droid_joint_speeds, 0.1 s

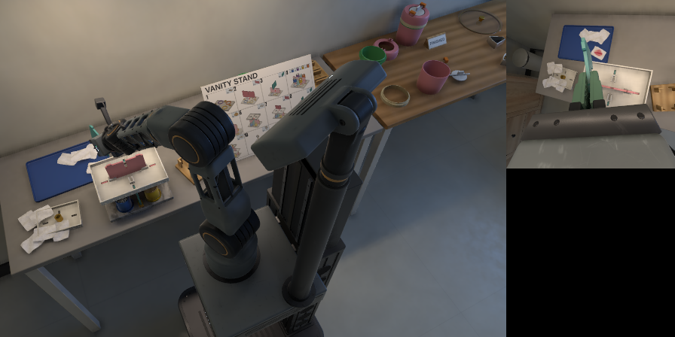R joints 62 3 129 -104 2 -66, 275 -414 304, 32 -67 -67, -93 -35 -9, 4. Torso joints 535. Base. Camera 222 446 1219, -26 -53 -81, -90 43 1

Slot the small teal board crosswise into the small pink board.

[-0.18, 0.10, 0.05, 0.71, 0.66, -0.25, 1.00, 0.000, 0.000, 0.000, 0.00]
